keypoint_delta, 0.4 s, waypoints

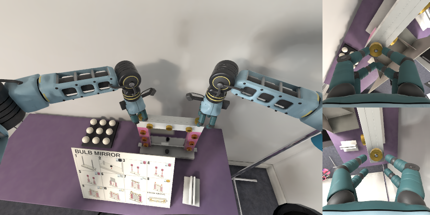R 174 472 306, 0 100 0, 25 0 97, 38, tips 19 -27 131, 19 27 131, -19 27 131, -19 -27 131. L -100 487 323, 0 100 -2, 52 -1 -85, 20, tips 19 18 130, 19 -19 130, -19 -4 126, -19 5 126. Base. Head -2 52. Camera 1546, 0 79 61, 100 0 0

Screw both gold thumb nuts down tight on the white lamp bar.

R500505499498500495500500504t500500501i500501500m500501500r500499500 L499499499490499512509499489t499470483i504546465m500529476r500471476 B500500500
